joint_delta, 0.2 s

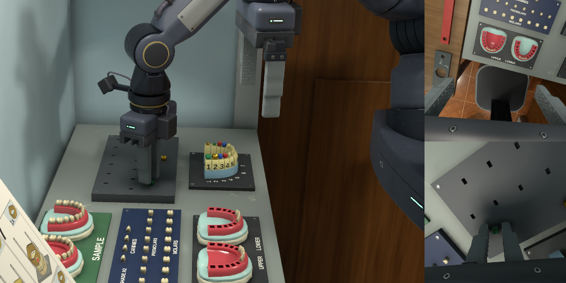R joints -14 58 -17 78 -8 47 47, 566 -157 37, 0 0 -100, -60 -80 0, 17. L joints -29 26 -7 90 -16 73 29, 451 96 275, 0 0 -100, 0 -100 0, 110. Torso joints 519. Base. Camera 686 934 580, -19 -90 -40, -98 19 4

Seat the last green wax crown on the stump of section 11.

R502506500500501493502500 B500500500
